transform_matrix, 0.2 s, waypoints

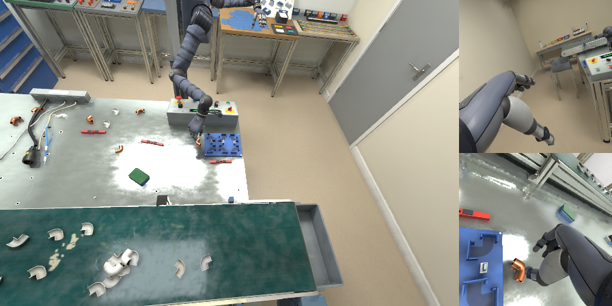R 65 -740 84, 0 0 -100, -52 -85 0, 19, tips 15 23 124, 15 70 125, 6 44 74, -10 41 65, -22 39 59. L 504 220 327, -11 -57 -81, -37 78 -50, 96, tips 15 12 123, 21 -106 124, 4 -106 125, -13 -107 122, -28 -104 102. Base. Camera 96 -1465 1011, 14 55 -83, 99 -6 13
right matrix: 0.854 -0.521 -0.004 0.065 -0.521 -0.854 0.002 -0.740 -0.005 0.001 -1.000 0.084; gripper: 0.019; thumb: 0.015 0.023 0.124; index: 0.015 0.070 0.125; middle: 0.006 0.044 0.074; ring: -0.010 0.041 0.065; little: -0.022 0.039 0.059
left matrix: -0.924 -0.367 -0.108 0.504 -0.245 0.784 -0.570 0.220 0.293 -0.500 -0.815 0.327; gripper: 0.096; thumb: 0.015 0.012 0.123; index: 0.021 -0.106 0.124; middle: 0.004 -0.106 0.125; ring: -0.013 -0.107 0.122; little: -0.028 -0.104 0.102
base: 0.000 0.000 0.000

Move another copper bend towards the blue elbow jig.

right matrix: 0.854 -0.521 -0.002 0.064 -0.521 -0.854 0.001 -0.740 -0.003 0.000 -1.000 0.084; index: 0.015 0.069 0.125
left matrix: -0.925 -0.366 -0.106 0.501 -0.245 0.784 -0.570 0.220 0.291 -0.501 -0.815 0.328
base: -0.015 0.000 0.001
